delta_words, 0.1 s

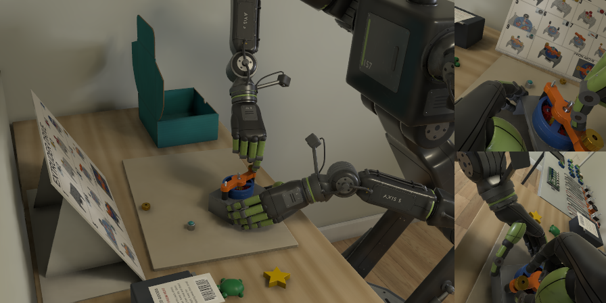R 87 611 1081, 0 100 -1, 19 -1 -98, 15, tips 15 26 125, 15 69 125, 6 43 74, -10 40 66, -21 39 60. L 81 681 1025, -62 54 57, 68 1 73, 96, tips 16 17 121, 22 -111 121, 5 -110 125, -12 -103 123, -28 -104 103. Base. Camera 1529, 2 48 88, 100 -5 0

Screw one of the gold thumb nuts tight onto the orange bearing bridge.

R right 0 ccw 5 close 1t500500500i500499500m500500500r500500500l500500500 L near 1 tipaway 0t500487503i498514504m499511501r501501500
